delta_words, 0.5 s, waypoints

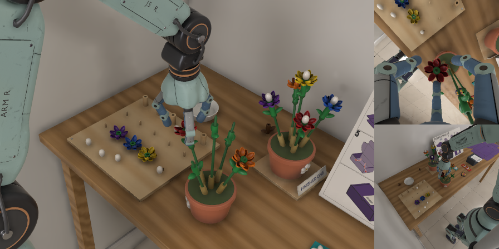R 7 665 794, 3 99 11, 94 1 -35, 64, tips 0 -40 147, 35 20 146, -35 20 146. Base. Camera 1658, 1 64 77, 100 -2 0

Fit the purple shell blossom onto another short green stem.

R left 13 up 45 away 7 close 8t500504500i497499500m503498500 B500500500
